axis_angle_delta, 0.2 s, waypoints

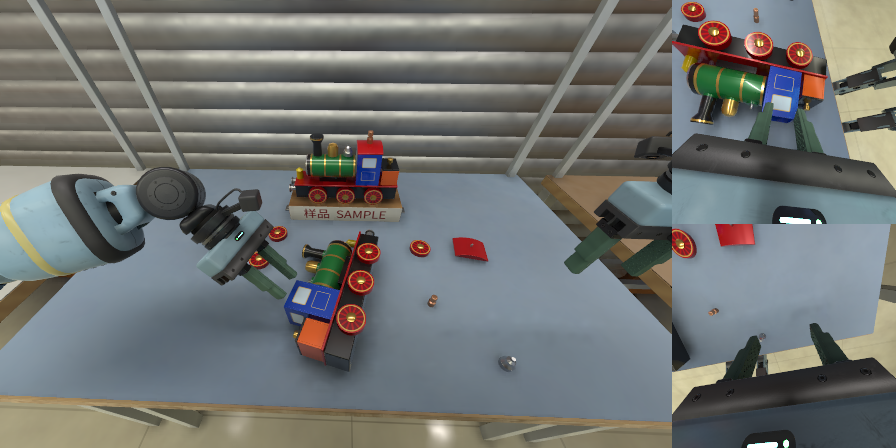R 442 -363 179, 0 1 -100, 0 -100 -1, 70. L 446 102 99, -20 -67 -72, -96 28 1, 30. Base. Camera 223 4 448, 73 3 -69, 4 -100 0

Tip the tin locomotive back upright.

right position: 0.0 0.0 0.0; rotation: -0.64 0.77 0.05 0.1; gripper: 7.0
left position: 0.8 1.7 -1.2; rotation: -0.96 0.29 0.00 9.8
